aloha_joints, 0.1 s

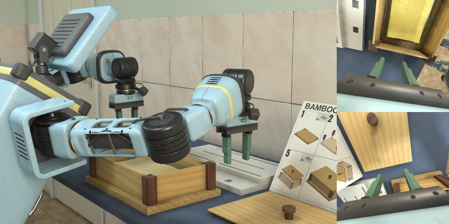R joints 133 70 -80 89 -87 109 -70, 502 -483 147, -1 0 -100, -100 -1 1, 57. L joints 146 13 -90 100 112 -91 -3, 436 -7 163, 0 -1 -100, -100 0 0, 45. Torso joints 295. Base. Camera -398 -1457 503, 56 81 -17, 82 -57 -2
[2.549, 0.233, -1.570, 1.741, 1.948, -1.586, -0.055, 0.41, 2.327, 1.222, -1.402, 1.561, -1.517, 1.904, -1.224, 0.52, 0.295, 0.000, 0.000, 0.000]

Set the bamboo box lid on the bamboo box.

[2.551, 0.304, -1.561, 1.821, 1.959, -1.594, -0.044, 0.41, 2.334, 1.222, -1.425, 1.431, -1.568, 1.898, -1.366, 0.57, 0.298, 0.000, 0.000, 0.000]
